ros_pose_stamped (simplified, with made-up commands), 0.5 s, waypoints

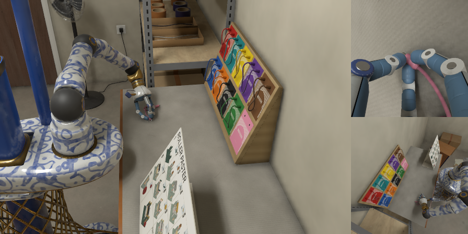R 371 346 15, 26 -67 -69, -25 65 -72, 8, tips 0 -14 146, 14 2 147, -8 3 146. Base. Camera 327 -1026 963, 10 81 -57, 99 -12 -1
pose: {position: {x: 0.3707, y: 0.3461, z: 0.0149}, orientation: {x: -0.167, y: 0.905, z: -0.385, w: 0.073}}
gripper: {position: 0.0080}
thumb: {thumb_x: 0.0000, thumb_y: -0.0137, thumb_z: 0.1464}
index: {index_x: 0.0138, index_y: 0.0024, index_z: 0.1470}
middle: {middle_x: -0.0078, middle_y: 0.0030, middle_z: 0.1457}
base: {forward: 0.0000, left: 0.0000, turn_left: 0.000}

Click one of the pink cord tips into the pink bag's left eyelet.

pose: {position: {x: 0.3707, y: 0.3461, z: 0.0429}, orientation: {x: -0.168, y: 0.908, z: -0.377, w: 0.074}}
gripper: {position: 0.0000}
thumb: {thumb_x: 0.0000, thumb_y: -0.0136, thumb_z: 0.1464}
index: {index_x: 0.0003, index_y: 0.0022, index_z: 0.1417}
middle: {middle_x: 0.0066, middle_y: 0.0035, middle_z: 0.1387}
base: {forward: -0.0001, left: -0.0003, turn_left: 0.000}
